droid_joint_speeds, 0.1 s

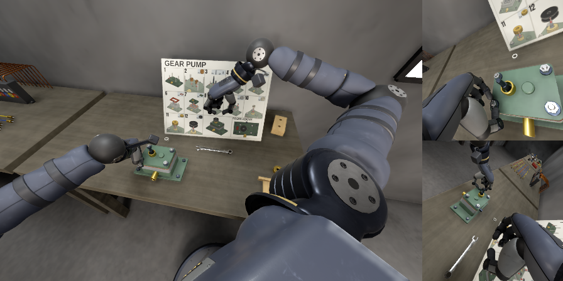R joints 105 94 -91 118 110 -69 -25, 409 -362 1081, 0 0 -100, 67 74 -1, 9, tips 18 30 106, 17 64 108, 6 43 74, -10 40 66, -21 39 60. L joints 78 15 -88 99 45 -75 67, 530 -69 946, 0 0 -100, -93 36 0, 10, tips 20 -29 107, 17 -63 109, 7 -45 64, -10 -42 58, -22 -41 52. Torso joints 707. Base. Head -42 48. Camera 108 -53 1417, 50 -45 -74, -67 -74 0

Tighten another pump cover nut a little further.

[-0.19, -0.41, -0.08, -0.01, 0.15, 0.15, -0.43, 0.91, 0.000, 0.000, 0.000, 0.000, 0.000, 0.000, 0.000, 0.000, 0.000, 0.000, 0.000, 0.000, 0.000, 0.000, 0.000, 0.07, 0.13, 0.08, 0.19, 0.12, -0.06, -0.09, 0.90, 0.000, 0.000, 0.000, 0.005, 0.010, -0.013, 0.000, 0.005, 0.026, 0.000, 0.000, 0.000, 0.003, -0.006, 0.023, 0.000, 0.000, 0.000, 0.00, 0.00, 0.00]
